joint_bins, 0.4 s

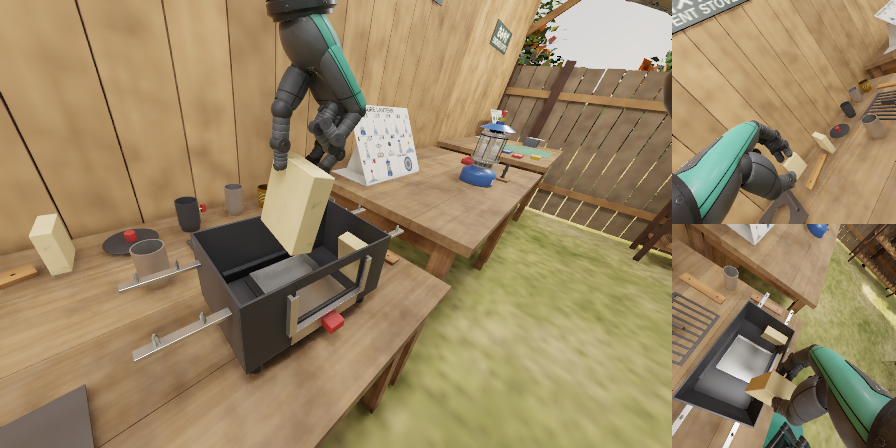R joints 159 18 -105 74 114 -111 119, 574 -70 330, -12 31 -94, 33 -88 -33, 24, tips 15 28 124, 25 67 125, 7 68 125, -10 43 56, -22 42 50. L joints -55 64 117 127 94 -58 15, 480 434 322, 48 -1 -88, -88 0 -48, 20, tips 15 -30 124, 24 -64 125, 6 -65 125, -10 -41 66, -21 -39 60. Torso joints 50. Base. Head -17 6. Camera 285 -27 417, 82 -30 -49, -27 -95 13

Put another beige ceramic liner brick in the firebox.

115 113 130 133 126 146 132 25 129 129 128 128 129 129 128 128 128 128 128 128 128 128 128 128 128 128 128 128 128 128 53 128 128 128 128 128 128 128 128 128 128 128 128 128 128 128 128 128 128 128 128 128
